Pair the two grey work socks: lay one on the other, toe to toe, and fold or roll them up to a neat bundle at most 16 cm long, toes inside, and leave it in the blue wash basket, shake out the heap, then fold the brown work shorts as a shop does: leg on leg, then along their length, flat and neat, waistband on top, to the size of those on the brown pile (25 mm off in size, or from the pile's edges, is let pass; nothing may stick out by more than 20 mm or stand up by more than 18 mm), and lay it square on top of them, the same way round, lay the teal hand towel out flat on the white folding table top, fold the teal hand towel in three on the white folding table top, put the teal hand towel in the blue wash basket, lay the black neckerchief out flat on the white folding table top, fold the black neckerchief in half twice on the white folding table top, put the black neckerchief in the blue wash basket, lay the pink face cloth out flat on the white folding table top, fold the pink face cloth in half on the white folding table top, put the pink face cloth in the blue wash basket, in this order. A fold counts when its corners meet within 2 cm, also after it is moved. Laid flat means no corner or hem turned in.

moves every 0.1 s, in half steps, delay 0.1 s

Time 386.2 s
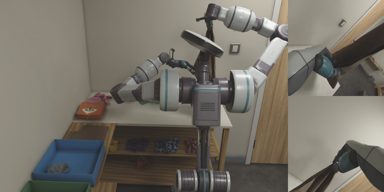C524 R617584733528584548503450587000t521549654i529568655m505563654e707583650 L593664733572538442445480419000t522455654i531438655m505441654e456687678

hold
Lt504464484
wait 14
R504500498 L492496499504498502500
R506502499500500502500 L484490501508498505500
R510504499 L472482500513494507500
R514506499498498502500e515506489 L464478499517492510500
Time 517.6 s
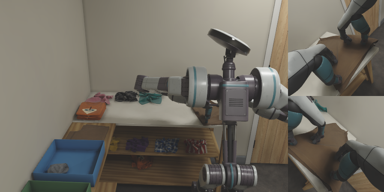C524 R659750701500600502475498597050t521523653i530593654m506594654e763716615 L619750698500600502463502407051t521478653i529407655m506406654e496676695

hold
hold
Li501501500
hold
Rt500499501
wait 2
Li500502499
Rt500499500 Lt501500500
hold
Li500501500
R500500500t500502499m500499500 L500500500t499500500
R500490500t500506499i500497500m500496500 L498490502
R502476502i500493501m500492500 L498476504498500500500e496478504
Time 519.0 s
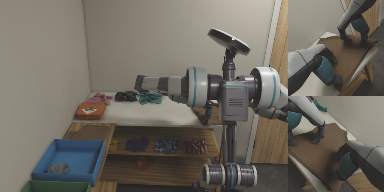C524 R660750701500600502475498597049t522524653i530593654m506593654e763716615 L619750698500600502462502407050t522477653i530407654m506406654e496676695

R501464510500502500500i500491500m500495500 L497468508e494472503
R501460516t500503500i500496500m500495500 L495466514500498500500i500499500e492472503
R499464532t500503500i500496500m500496500 L490470519500494500500
R500468550500502500500i500498500 L490474525500494500500
R498472568500504500500t500503500 L489480529500494500500
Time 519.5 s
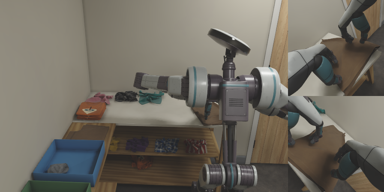C524 R660741706500600502476498597034t522530653i530584655m506584654e761715623 L617742701501600501465502406051t521477653i530407654m506406654e494670695

R497476582500504500500t500508499i500494499m500497499 L487482531500492500500
R494478594500504500500t499499500i500499500m500499500 L485484533500492500500
R493482600500504500500t499499500i500502500m500501500e463504573 L485486535500492500500e486480495
R493486602500504500500t500498501i500503501 L485492535500492500500e488480497
R491488602500504500500m500501500 L485494535500492500500
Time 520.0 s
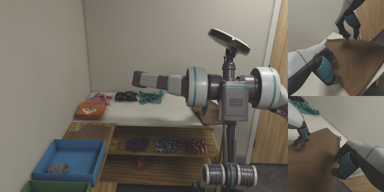C524 R659735729500600501480499598030t521532653i530583654m506583654e752717640 L614737710501600501471502404051t521477653i530407654m506406654e491665694

R489492597502504500500 L487496533500494500500
R488494591502504500500 L487496533500494500500
R485498583502504500500 L489498533500492500500
R479500578502504500500 L491500531500490500500
R473502576502504500500 L491502529500490500500
